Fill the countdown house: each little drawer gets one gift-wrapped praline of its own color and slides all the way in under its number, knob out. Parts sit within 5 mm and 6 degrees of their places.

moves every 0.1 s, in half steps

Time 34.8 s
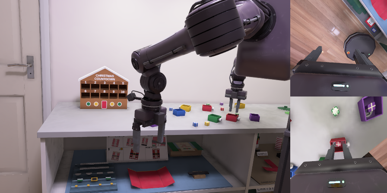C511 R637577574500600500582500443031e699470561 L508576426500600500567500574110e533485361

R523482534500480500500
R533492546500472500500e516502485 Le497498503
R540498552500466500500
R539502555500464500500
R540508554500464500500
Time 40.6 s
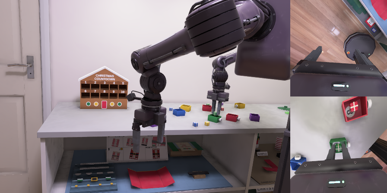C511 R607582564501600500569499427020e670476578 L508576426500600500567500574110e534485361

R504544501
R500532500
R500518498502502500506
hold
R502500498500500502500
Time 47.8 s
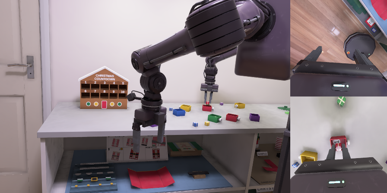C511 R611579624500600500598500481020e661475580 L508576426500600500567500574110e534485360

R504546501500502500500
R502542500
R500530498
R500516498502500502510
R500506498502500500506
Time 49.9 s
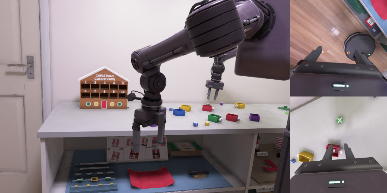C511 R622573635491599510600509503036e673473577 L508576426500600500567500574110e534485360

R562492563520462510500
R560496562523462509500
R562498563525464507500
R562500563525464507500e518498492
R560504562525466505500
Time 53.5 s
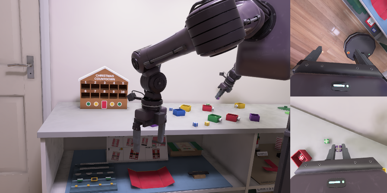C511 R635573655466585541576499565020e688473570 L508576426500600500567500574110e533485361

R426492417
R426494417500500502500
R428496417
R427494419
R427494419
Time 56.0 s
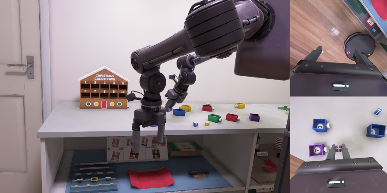C511 R533573543467585541577499564020e605489565 L508576426500600500567500574110e534485360

R434504424
R439504432
R458504450
R476500468500500502500
R491498486
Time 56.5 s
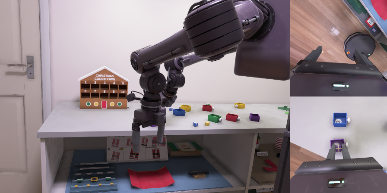C511 R519574527467585541577499564020e591492549 L508576426500600500567500574110e534485361

hold
hold
hold
hold
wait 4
R503498503
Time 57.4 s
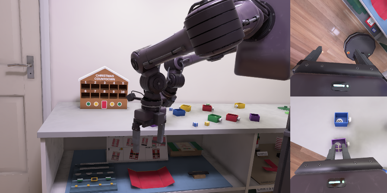C511 R518574526466585541577500564020e591492549 L508576426500600500567500574110e534485361

hold
hold
hold
R495506513
R489516522498500502500
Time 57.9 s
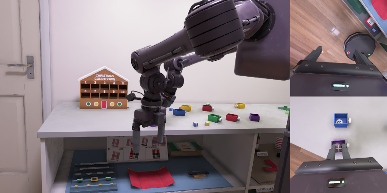C511 R517576528466585541577500564020e591492549 L508576426500600500567500574110e534485361

R489524522
R492530517
R496534507500500502500
R500534500
R502526498
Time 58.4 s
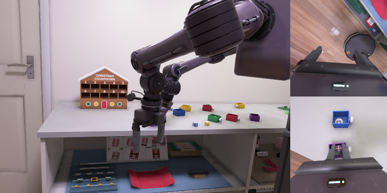C511 R515584531465585540577502563020e592495549 L508576426500600500567500574110e534485361

R504518499500500500506
R504508501500500500500
hold
hold
hold
hold
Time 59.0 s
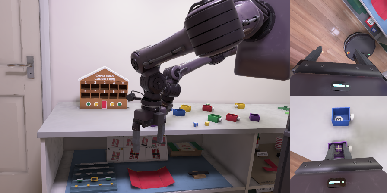C511 R515586531465585540577501564026e592496549 L508576426500600500567500574110e534485361

R502480500
R502464500
R502456500
R504454501500500500510
R516458501498500498500
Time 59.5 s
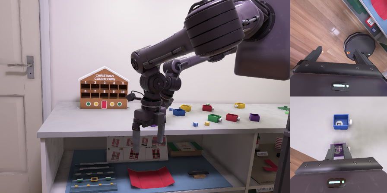C511 R515577531465585540577502564026e592493551 L508576426500600500567500574110e534485361

R534466503495500495500e511482523
R562476507491498492500
R586486510488498487500e538478549
R600492511485498484500e540456554
R604494512483498484500e540440552
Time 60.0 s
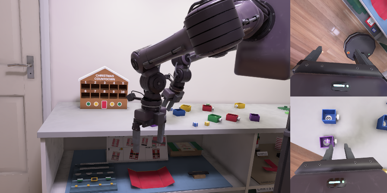C511 R533572533472591531576501565036e600485562 L508576426500600500567500574110e534485361

R608498513483498482500e547444549
R610502511483496482500e554452544
R608504511483496484500e564468543
R608508511483498484500e574490538
R608512513483498484500e581500534
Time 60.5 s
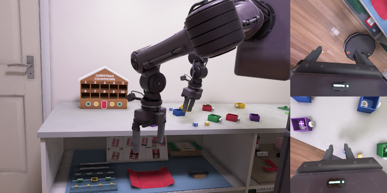C511 R562572537486598516574500567036e618475575 L508576426500600500567500574110e534485360

R606514513483496484500e582500528
R600516509483496484500e579498523
R591516507485498486500
R568514507490498490500
R542508505493498494500
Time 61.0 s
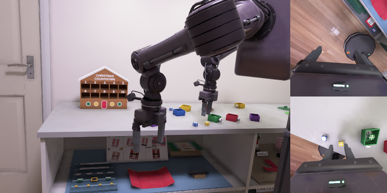C511 R587576539499600502572500569036e638475581 L508576426500600500567500574110e534485361

R520504502497500497500
hold
hold
hold
hold
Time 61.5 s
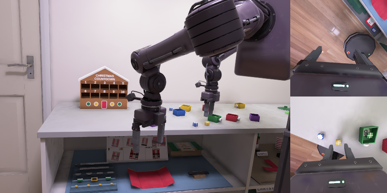C511 R589577539500600500572500569036e641475581 L508576426500600500567500574110e534485361

R502518500
R500538502
R502546500
R500542500500500500481
R502532500
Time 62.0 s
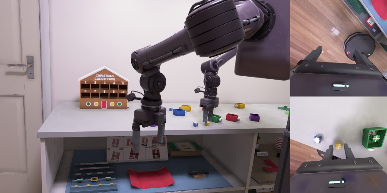C511 R589586540500600500572500569036e638480580 L508576426500600500567500574110e534485361

R504518499
R502506498
hold
hold
hold
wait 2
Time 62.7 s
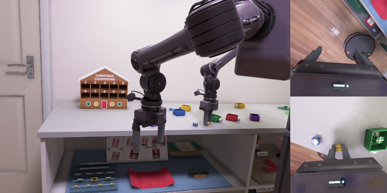C511 R589589540500600500572499569020e638482580 L508576426500600500567500574110e534485361

R502482500
R502466502
R499454512500506500500
R498450526500514500500
R493452552500524500500
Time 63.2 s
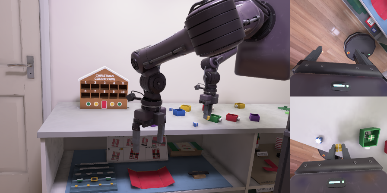C511 R588580542500600500576500565020e642477581 L508576426500600500567500574110e534485361

R488460573500534500500e530472504
R484474584500540500500e522478503
R483484588500542500500e514486501
R483490590500542500500
R483494590502542500500
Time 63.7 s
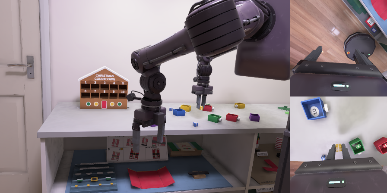C511 R583573565500600500594500533020e648472581 L508576426500600500567500574110e534485361

R485498591502544500500
R485498591500544500500
R483500588500544500500
R483504588502542500500
R483506590502542500500
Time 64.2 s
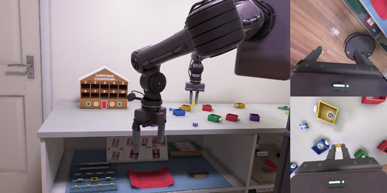C511 R578573591501600500600499491020e644473581 L508576426500600500567500574110e534485360

R483506588502542500500
R484510584502540500500
R486510577502538502500
R490508557500528502500
R496504536500518500500
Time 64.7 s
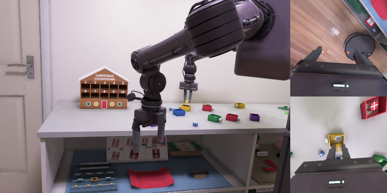C511 R573576612500600499590500457020e633477580 L508576426500600500567500574110e534485360

R499500516
hold
hold
hold
hold
hold
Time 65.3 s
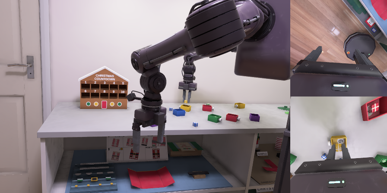C511 R573576615500600500589500454020e631478579 L508576426500600500567500574110e534485360

hold
hold
hold
R503498497
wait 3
R504518499
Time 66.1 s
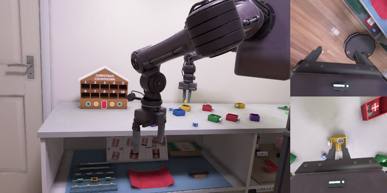C511 R573576614500600500589500454020e631478579 L508576426500600500567500574110e534485360

R506538499
R504546499
R502544500
R502532500e484512490
R502516498502500500510
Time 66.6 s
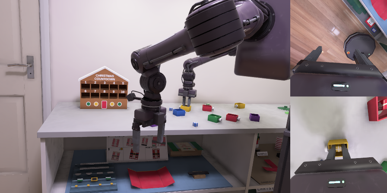C511 R574587615500600500589499454020e628483577 L508576426500600500567500574110e534485360

R500504498502500500506
R502502498500500500500
hold
hold
hold
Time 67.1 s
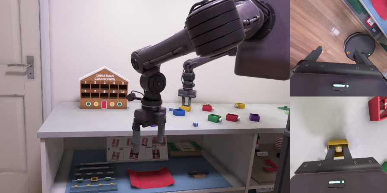C511 R573588615500600500589500454026e627483577 L508576426500600500567500574110e534485360

hold
hold
R504480499
R502464498
R502456498
R504454499500500500512
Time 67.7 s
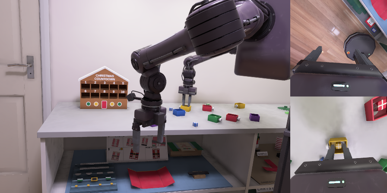C511 R573582614500600500589500454026e630480578 L508576426500600500567500574110e534485360

R516458503500502498500
R528466510503504497500
R553478518506508493500
R574486526506512489500
R587492531507514487500
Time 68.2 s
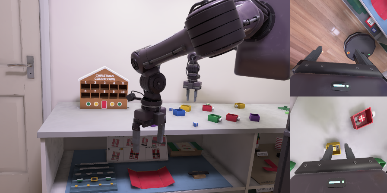C511 R584574619506600504586497448038e638475581 L508576426500600500567500574110e534485360

R591492534509514486500
R593492534511516486500
R593494532511516488500
R593496532511514486500e531492500
R593498534513514486500e529494500
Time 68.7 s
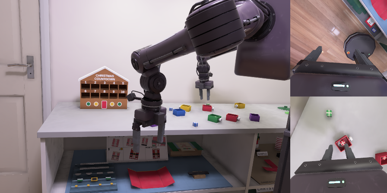C511 R610572628520597512576492436038e650473581 L508576426500600500567500574110e534485360

R591498534513514488500e529496498 Le491490502
R591500532513514488500
R591500532513514488500
R593504532513514486500
R593504534515514489500
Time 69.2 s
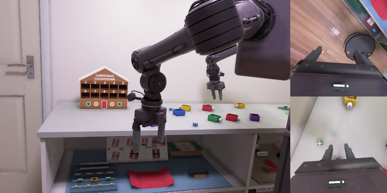C511 R635573638533592520566492425038e659473581 L508576426500600500567500574110e533484361

R591506534515514489500
R591506532515514489500
R589508532515512489500
R585508531514512491500
R578510527514510491500
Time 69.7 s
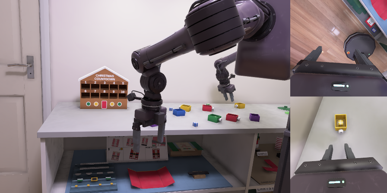C511 R660576648545585527555497417038e665475579 L508576426500600500567500574110e533484361

R559506521512508492500
R534504511
R516500503502502498500
hold
hold
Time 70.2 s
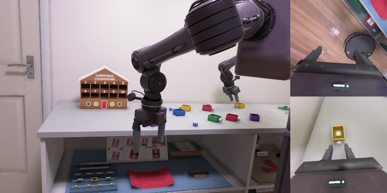C511 R669577651549582529551500414038e666477579 L508576426500600500567500574110e533484361

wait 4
R498498498
hold
hold
hold
R510516500
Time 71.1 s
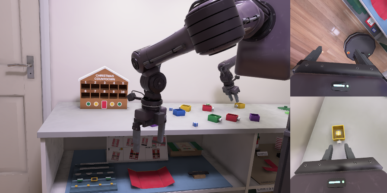C511 R669577651549582529551500414038e666477579 L508576426500600500567500574110e533484361

R518536504
R521546507e471524502
R519542508502500500475
R513528507
R510516502
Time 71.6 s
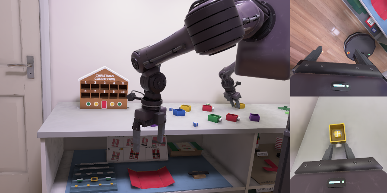C511 R674588653550582530551500414038e660483579 L508576426500600500567500574110e533484361

R504506501
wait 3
R501498496500500500492
hold
hold
R502498498
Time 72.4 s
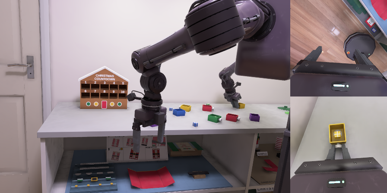C511 R674589653549582530551500414020e660484579 L508576426500600500567500574110e533484361

hold
R500488498
R500474498
R499458494
R499448484
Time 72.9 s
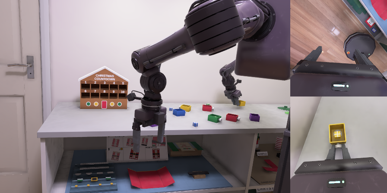C511 R674584653549582530551500414020e663480579 L508576426500600500567500574110e533484361

R495446468
R491452449
R489466436
R490482432
R490494443
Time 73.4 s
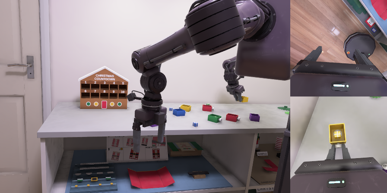C511 R671573638549582530552500414020e678473575 L508576426500600500567500574110e533484361

R494500460
R496500479
R500500490
R501500496
hold
hold
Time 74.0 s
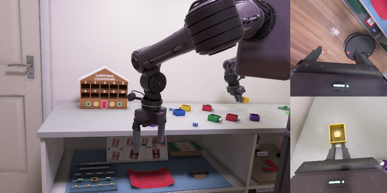C511 R670574634549582530551500414020e680472574 L508576426500600500567500574110e533484361

B502503500
B509510499
B518521499
B526531498
B532539498
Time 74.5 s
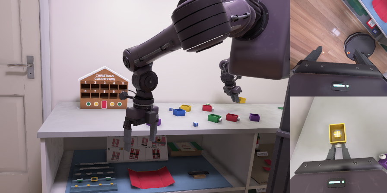C511 R661574632549582529551500414020e670472572 L498575425500600500567501574110e522484360

B536544497
B537545497
B536543497
B533539498
B527532498
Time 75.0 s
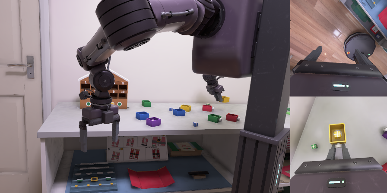C511 R633573627550582529550500413020e640472567 L468576422500600500568500573110e490484356

B519523499
B510512499
hold
hold
hold
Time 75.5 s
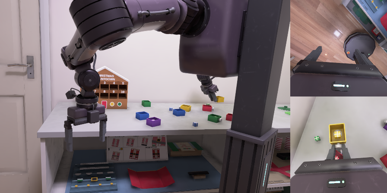C511 R624574626550582529550500413020e633472566 L458575421500600500568500573110e482485355

hold
hold
hold
hold
hold
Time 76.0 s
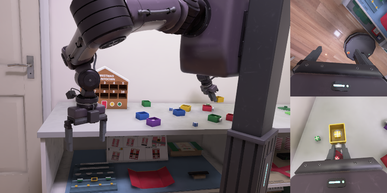C511 R623574626550582529550500413020e632473566 L457576421500600500568500573110e482484355

hold
hold
R485496495500496500500
R468494489500492500500
R443492480500488500500
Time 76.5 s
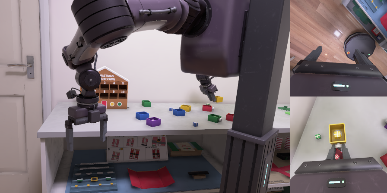C511 R620573625549582530552500415020e632472566 L458576421500600500568500573110e482484355

R420490471500484500500
R407490466500480500500
R403488465500478500500
R399488464500478500500
R399488464500478500500e439494519
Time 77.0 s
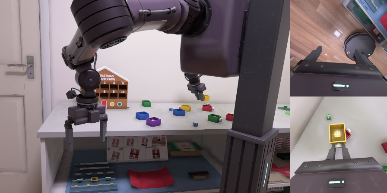C511 R594571616542582539568500426020e623473570 L458576421500600500568500573110e482484355

R402490462500478500500e439498518
R402488462500478500500e435500515
R402490460500478500500e423488514
R400488462500476500500e414476512
R402488462500478500500e413480504
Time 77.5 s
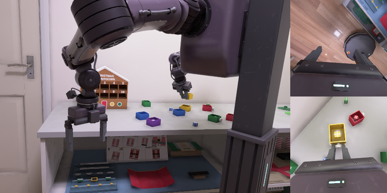C511 R566568606533582547582500443020e603470574 L458576421500600500568500573110e482484355

R402490462500478502500e414480500
R404490463500478500500e414480492
R403488465500478500500e417486488
R401488464500478500500e416486482
R401490464500476502500e417484478
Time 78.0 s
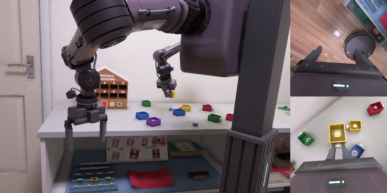C511 R538565596522582553592500462020e580465572 L457576421500600500568500573110e482484355

R401488464500476500500e424490473
R401488466500478500500e429496470
R402490469500478502500
R402488471500478502500
R400488470500478500500
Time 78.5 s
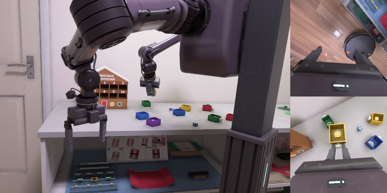C511 R510562587510582556598500483020e561463564 L457576421500600500568500573110e482484355

R400488472500476500500
R400490472500476502500
R401490475500478502500
R400488479500478502500
R400488480500478500500
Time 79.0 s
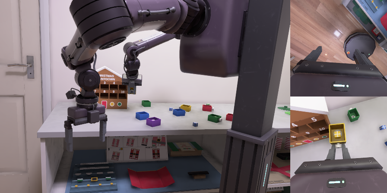C511 R484560580499582557600500502020e545466552 L457576421500600500568500573110e482484355

R404488481502478500500
R414490483502480502500
R437490490500484502500
R462494496500490502500
R486496499
